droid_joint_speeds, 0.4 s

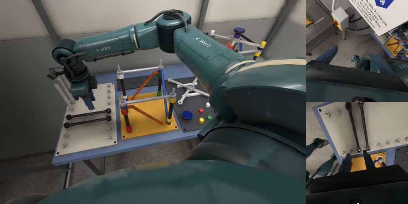R joints 90 26 -100 80 -88 80 -6, 525 -123 138, -1 0 -100, 86 -50 -1, 36. L joints 76 129 8 125 151 -110 41, 108 322 524, 54 -2 -84, 9 -99 8, 110. Torso joints 485. Base. Head -42 48. Camera 88 -53 555, 50 -45 -74, -67 -74 0

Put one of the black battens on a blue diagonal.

[-0.32, -0.57, -0.04, -0.82, -0.07, -0.20, -0.22, 0.67, 0.01, 0.00, 0.00, 0.01, 0.00, 0.00, 0.00, 0.00, 0.003, 0.000, 0.000, 0.000, 0.00, 0.00]
